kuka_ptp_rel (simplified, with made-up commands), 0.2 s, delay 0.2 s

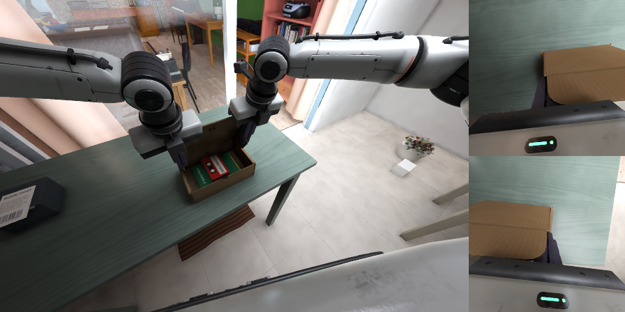R joints 104 37 -99 103 89 -76 52, 513 -129 951, 25 9 -96, 25 -97 -2, 2. L joints 116 22 -110 109 95 -75 104, 453 73 952, 25 7 -96, 33 -94 2, 2. Torso joints 332. Base. Head -12 49. Camera 147 -16 1299, 65 -14 -75, -21 -98 0

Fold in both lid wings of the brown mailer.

R: PTP_REL {A1 -3.07, A2 4.40, A3 -2.44, A4 8.91, A5 -15.48, A6 3.90, A7 8.94}
R: GRIP(0.0)
L: PTP_REL {A1 -0.32, A2 -5.86, A3 -3.27, A4 5.27, A5 -9.91, A6 -2.69, A7 13.35}
L: GRIP(0.1)
